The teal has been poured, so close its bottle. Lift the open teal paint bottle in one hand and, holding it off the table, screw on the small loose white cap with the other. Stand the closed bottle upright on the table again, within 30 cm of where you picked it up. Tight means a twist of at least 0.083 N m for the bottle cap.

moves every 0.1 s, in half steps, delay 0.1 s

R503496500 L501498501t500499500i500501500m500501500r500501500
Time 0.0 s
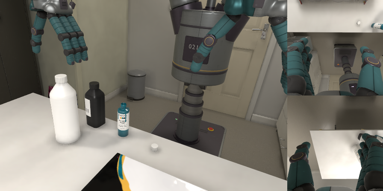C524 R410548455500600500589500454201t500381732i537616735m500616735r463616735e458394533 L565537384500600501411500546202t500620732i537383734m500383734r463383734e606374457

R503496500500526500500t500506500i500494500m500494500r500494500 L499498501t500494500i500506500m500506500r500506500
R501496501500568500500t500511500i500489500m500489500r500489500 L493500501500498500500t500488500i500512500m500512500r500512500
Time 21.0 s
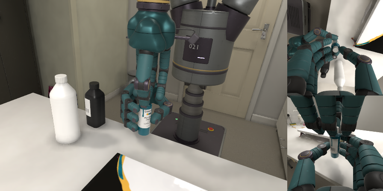C524 R503581390496508400400500504031t500469731i537527734m500528734r463529734e514462469 L502560389500600501487500401033t500531732i537473734m500470735r463474733e595423431

L501494501500396500500r500497501
Rt500523491i500489497m500484494r500486495 L503496500500396500500
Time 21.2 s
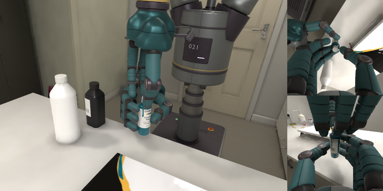C524 R503581390496508400400500504031t500469731i537527734m500528734r463529734e514462469 L502559389500600501526501403036t500533732i537470734m500469735r463471734e591419434

L501496501500396500500i500499500
L500494503500398500500
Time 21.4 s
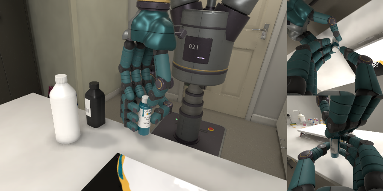C524 R503581390496508400400500504031t500469731i537527734m500528734r463528734e514462469 L502560389499600500561501421036t500533732i537470734m500469735r463470734e589416436

L499494501501398499500
L500494503501398499500
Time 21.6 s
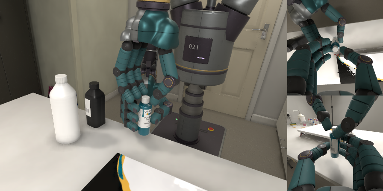C524 R503581390496508400400500504031t500469731i537527734m500528734r463528734e514462469 L502559389499600500587501450036t500533732i537469734m500469735r463470734e586414438

L500496503501398499500
L501496501499396499500
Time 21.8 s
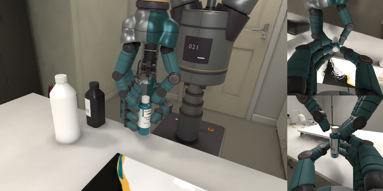C524 R503581390496508400400500504031t500469731i537527734m500528734r463528734e514462469 L502559389500600501599501488036t500533732i537469734m500469735r463470734e583412440

L501496501500394500500
L500496503500392500500
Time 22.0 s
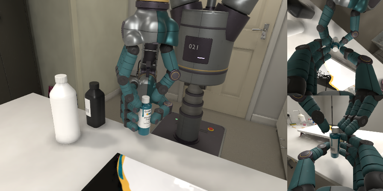C524 R503581390496508400400500504031t500469731i537527734m500528734r463528734e514462469 L502559389500600500596500528036t500533732i537469734m500469735r463470734e579410443

L501496501500392500500
R501496501 L503496503500392500500
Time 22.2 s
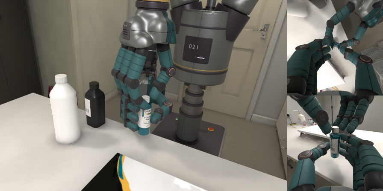C524 R503581390496508400400500504031t500469731i537527734m500528734r463528734e514462469 L502559389500600500577500564036t500533732i537469734m500469735r463470734e576409446

L504496502500392500500
L501496501500392500500
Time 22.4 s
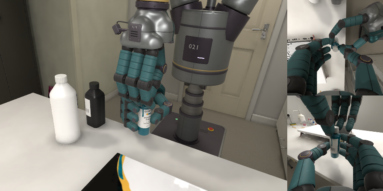C524 R503581390496508400400500504031t500469731i537527734m500528734r463528734e514462469 L502559389500600500544500590036t500533732i537469734m500469735r463470734e573407449

L500496503500394500500
L500494503500418500500
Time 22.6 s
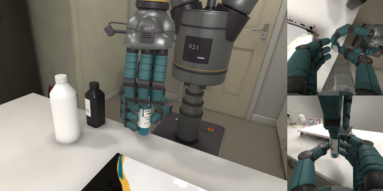C524 R503581390496508400400500504031t500469731i537527734m500528734r463528734e514462469 L502559389500600501504499600036t500533732i537469734m500469735r463470734e569407451

L503496503500462500500
hold
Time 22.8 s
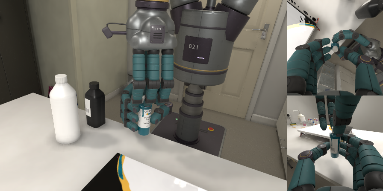C524 R503581390496508400400500504031t500469731i537527734m500528734r463528734e514462469 L502559389500600501477499597036t500533732i537469734m500469735r463470734e566406454

hold
L501496501t500495500i500505500m500506499r500505500
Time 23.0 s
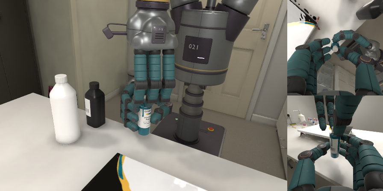C524 R503581390496508400400500504031t500469731i537527734m500528734r463528734e514462469 L502559389500600501477499597036t500533732i537469734m500469735r463470734e566406454

Lt500490500i500510500r500510500
Lm500505500r500505500
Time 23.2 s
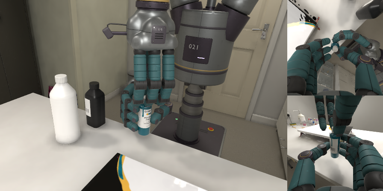C524 R503581390496508400400500504031t500469731i537527734m500528734r463528734e514462469 L502559389500600501477499597032t500531732i537472734m500472735r463472735e566406454

Lt500495500i500504500m500504500r500505500
Lt500501500i500503500m500504500r500503500
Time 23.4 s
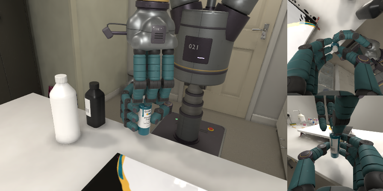C524 R503581390496508400400500504031t500469731i537527734m500528734r463528734e514462469 L502559389500600501477499597023t500526732i537478734m500474734r463477735e566406454

Lt500499500i500499500m500500501r500501500
Lt500493498i500502499m500502499r500502499
Lt500487496i500504499m500505498r500504498
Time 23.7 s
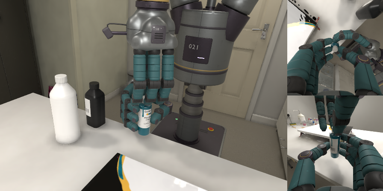C524 R503581390496508400400500504031t500469731i537527734m500528734r463528734e514461469 L502559389500600501478499597022t500526732i537479734m500476735r463479735e566406454

Lt500485494i500507498m500507497r500506498
Lt500488495i500505498
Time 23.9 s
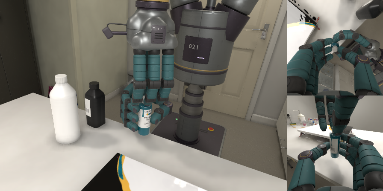C524 R503581390496508400400500504031t500469731i537527734m500528734r463528734e514461469 L502559389500600501478499597020t500523732i537480734m500476735r463480734e566406454

L503496503499506501500t500484493i500506498m500512496r500505498
L501496507499522501500t500484493m500513495r500504498
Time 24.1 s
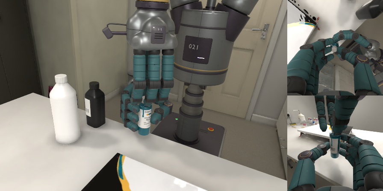C524 R503581390496509400400500504031t500469731i537527735m500528734r463528734e514461469 L502559389500600501478499597019t500521731i537484732m500474735r463484733e566406454

L501496507499550499500t500483493i500505499m500515495r500505498
L504496504499582499500m500516495
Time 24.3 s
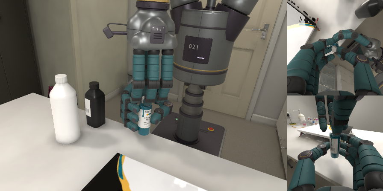C524 R503581390496509400400499504031t500469731i537527734m500528734r463528734e514461469 L502560389499600500485500599018t500520730i537487731m500474735r463486731e567405454

L504496502500604500500m500518495
L506496500501610499500t500485494m500518494
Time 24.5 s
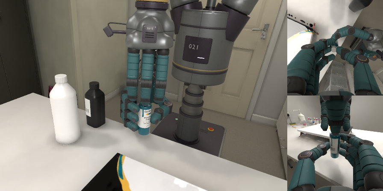C524 R503581390496509400400500504031t500469731i537527735m500528734r463528734e514461469 L502560390500600499514501599018t500519730i537489731m500473735r463489731e568406453

L504496499501608499500i500501500m500519494r500501500
L504496499501608499500
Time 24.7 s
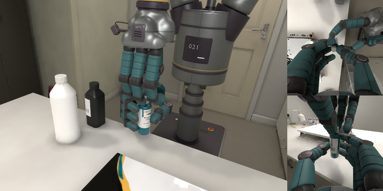C524 R503581390496509400400500504031t500469731i537528735m500528734r463528734e514461469 L503560390500600499553500585018t500518730i537490731m500473735r463489730e572406449

L504496499501608501500
L503498500501606501500
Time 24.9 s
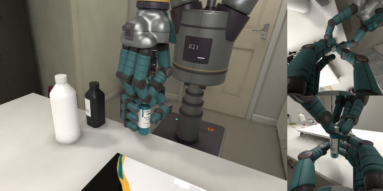C524 R503581390496509400400500504031t500469731i537528735m500528734r463528734e514461469 L503560389501600499583500556018t500518730i537490731m500473735r463490730e576408446

L501498499500604500500
L500498500499602499500
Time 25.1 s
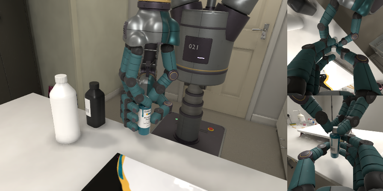C524 R503581390496509400400500504031t500469731i537528735m500528734r463528734e514461469 L503560389500600500598500519018t500518730i537491731m500473735r463490730e580409443

Rt500523492i500487496r500487496 L500496500500602500500e524538470
L500498500501604499500
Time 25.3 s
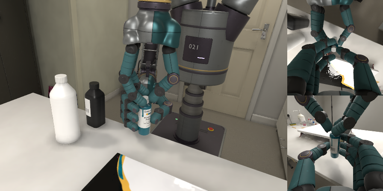C524 R503581390496509400400500504031t500469731i537528735m500528734r463528734e514461469 L503560389500600500598500480018t500518730i537491731m500473735r463490730e583411441

L499498499500590500500i500501500m500520493r500501500
L499496501500550500500
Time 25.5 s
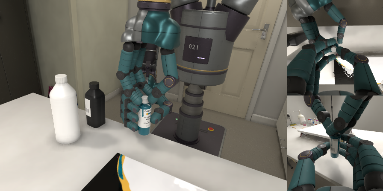C524 R503581390496508400400500504031t500469731i537527734m500528734r463528734e513462469 L503560389500600500582500443018t500518730i537491731m500473735r463490730e586414438

hold
L500496503
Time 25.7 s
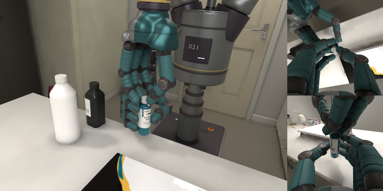C524 R503581390496508400400500504031t500469731i537527734m500528734r463528734e514462469 L503560388500600501568501426018t500518730i537491731m500473735r463491730e587416436

hold
hold
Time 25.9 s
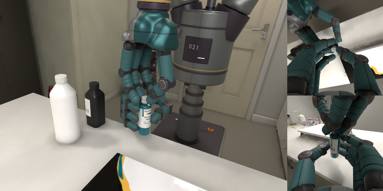C524 R503581390496508400400500504031t500469731i537527734m500528734r463528734e514462469 L503560388500600501568501426018t500518730i537492731m500473735r463491730e587416436

L501496501497500500500
L500496503
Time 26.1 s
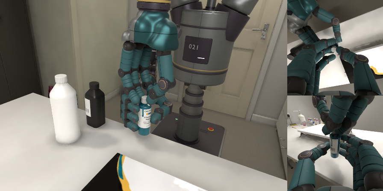C524 R503581390496508400400500504031t500469731i537527734m500528734r463528734e514462469 L503560388500600501568501427018t500518730i537492731m500473735r463491730e587416436

L498496504
L499496501500500500500
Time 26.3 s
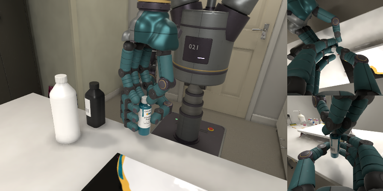C524 R503581390496508400400500504031t500469731i537527734m500528734r463528734e513462469 L503560388500600500568500426018t500518730i537492731m500473735r463491730e587415437

L499496501
hold
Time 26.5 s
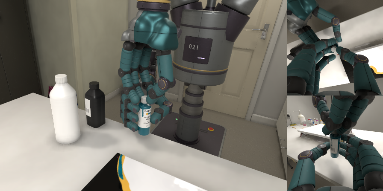C524 R503581390496508400400500504031t500469731i537527734m500528734r463528734e513462469 L503560388500600500568500426018t500518730i537492731m500473735r463491730e587416437

L500496503
L500496503500530500500
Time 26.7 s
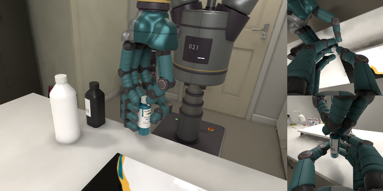C524 R503581390496508400400500504031t500469731i537527734m500528734r463528734e513462469 L503560388500600500568500426018t500518730i537492731m500473735r463491730e587416437

L501496501499570499500t500485494m500521493
L500498500499594499500
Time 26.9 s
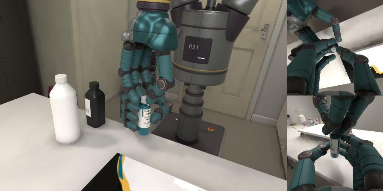C524 R503581390496508400400500504031t500469731i537527734m500528734r463528734e513462469 L503560388500600501561501421018t500518730i537492731m500473735r463491730e588416436

L499498501500600500500
L499498501500586500500
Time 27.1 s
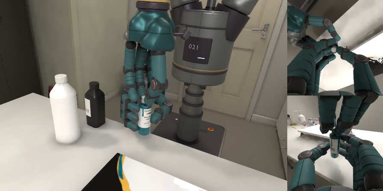C524 R503581390496508400400500504031t500469731i537527734m500528734r463528734e513462469 L502560388500600500530500405017t500518730i537492731m500473735r463491730e589418435

L499498501499568501500
L500496503499540501500
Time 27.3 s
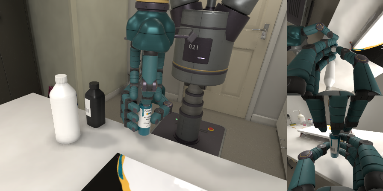C524 R503581390496508400400500504031t500468731i537526734m500528734r463528734e514462469 L502560388500600501497501400017t500518730i537492731m500473735r463491730e591421433

L500496503499516501500
hold
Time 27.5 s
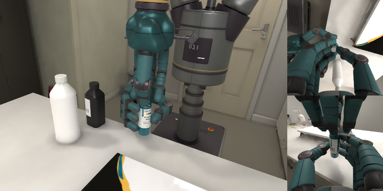C524 R503581390495508400400500505031t500468731i537526734m500527733r463528734e514462469 L502560388500600501479501402017t500518730i537492731m500473735r463491730e592422433

Lm500522492r500501500
R501496501500500500500 L501496501500500500500
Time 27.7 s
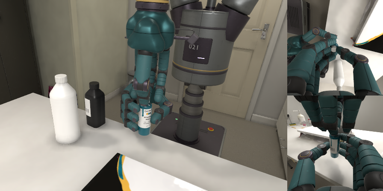C524 R503581390495508400400500505031t500468731i537526734m500527733r463528734e514462469 L502560388500600501478500402017t500518730i537492731m500473735r463491730e592422433

hold
hold
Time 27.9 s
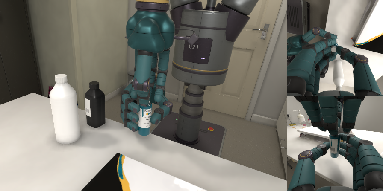C524 R503581390495508400400500505031t500468731i537526734m500527733r463528734e514462469 L502560388500600501478501402017t500518730i537492731m500473735r463492730e592422432

R500496503
hold
Ri500490496m500486496 Lt500488496m500520494
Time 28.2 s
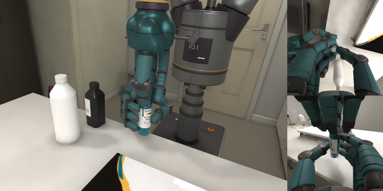C524 R503581390495508400400500505031t500468732i537526734m500527733r463528734e514462469 L502560388500600501478501402017t500518730i537492731m500473735r463492730e592422432

L501496504t500495498m500508498
L502496509t500500499m500499500
Lt500501500i500499500r500499500
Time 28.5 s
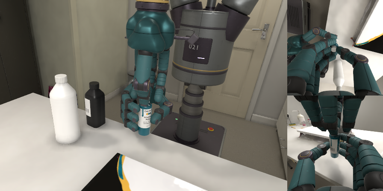C524 R503581390495508400400500505031t500468732i537526734m500527734r463528734e514462469 L502560388500600501478501402018t500518731i537492731m500472736r463492730e592422432

Lt500501499i500498500m500498499r500498500
Lt500501499i500497500r500496500
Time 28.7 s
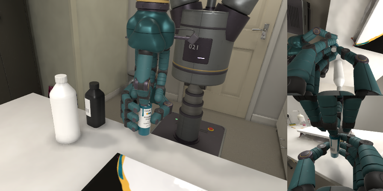C524 R503581390495508400400500505031t500468731i537526734m500527734r463528734e514462469 L502560389500600501478501402021t500520731i537492731m500471736r463492730e592421433

Lt500504500i500494501m500496500r500494501
Lt500508500i500487502m500496500r500487502
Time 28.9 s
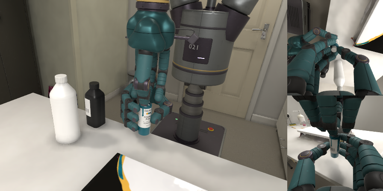C524 R503581390495508400400500505031t500468731i537526734m500527734r463528734e514462469 L502560389500600501478500402023t500521731i537490731m500471735r463490730e592421433

Lt500510501i500487503m500499500r500487503
Lt500506501i500489503m500502500r500489503
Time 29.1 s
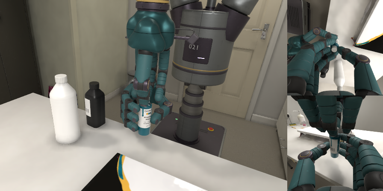C524 R503581390495508400400500505031t500468731i537526734m500527734r463528734e514462469 L502560389500600501478501402028t500524731i537485732m500468735r463485731e592421433

Lt500504501i500493502r500493502
R501508501 L503484503t500507501i500490501m500496500r500490501
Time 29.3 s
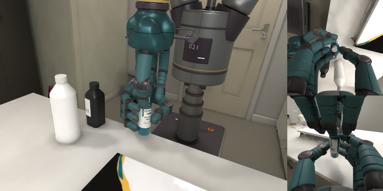C524 R503581390495508400400500505031t500468731i537526734m500527734r463528734e514462469 L502560389500600501478501402033t500530731i537476734m500468735r463476733e592421433

R501524501 L504468504t500510500i500488500m500492499r500488500
R501536501501500501500 L508450509t500509500m500493499r500490500
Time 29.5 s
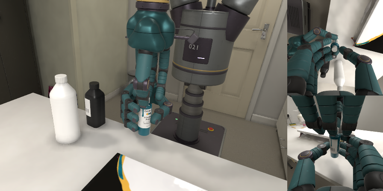C524 R503582390495508400400500505031t500468731i537526734m500527734r463528734e514462469 L502559389500600501478501402035t500532732i537472735m500469735r463472734e592420433

R500540503503500500500 L515440519m500497500
R501534504e503536503 L527436532
